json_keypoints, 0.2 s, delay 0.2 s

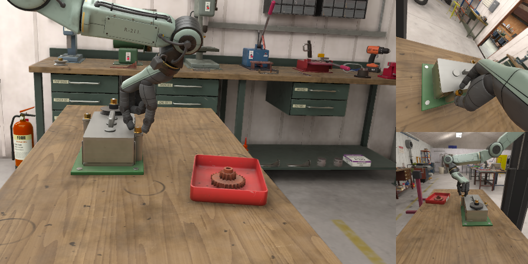R 315 -473 104, 1 0 -100, 37 93 0, 12, tips 19 34 149, 21 79 150, 8 52 89, -14 48 79. Base. Camera -639 -775 364, 95 15 -26, 17 -98 6
{"arm": {"points": [312.9, -472.6, 224.4, 308.6, -488.0, 104.3, 320.6, -457.8, 104.4], "thumb": [19.4, 33.7, 148.6], "index": [20.6, 78.6, 149.9], "middle": [7.8, 52.0, 89.1], "ring": [-13.5, 48.4, 79.4]}, "base": [0.0, 0.0, 0.000]}

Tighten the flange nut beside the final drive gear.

{"arm": {"points": [314.8, -472.1, 224.2, 309.6, -487.6, 104.2, 319.2, -456.6, 104.2], "thumb": [19.3, 33.9, 148.6], "index": [20.2, 78.5, 149.7], "middle": [7.8, 52.2, 89.1], "ring": [-13.5, 48.4, 79.6]}, "base": [0.2, 0.0, 0.000]}
